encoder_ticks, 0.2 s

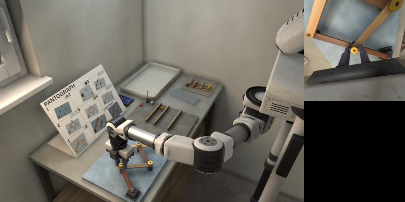R joints -80 102 101 93 79 79 -97, 691 310 61, 0 0 -100, -100 6 0, 28. Torso joints 601. Camera 227 890 928, 39 -71 -59, -87 -48 1
1140,3203,3194,3104,2945,2946,943,28,601

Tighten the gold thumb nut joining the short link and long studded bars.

1143,3222,3213,3104,2926,2928,631,20,601
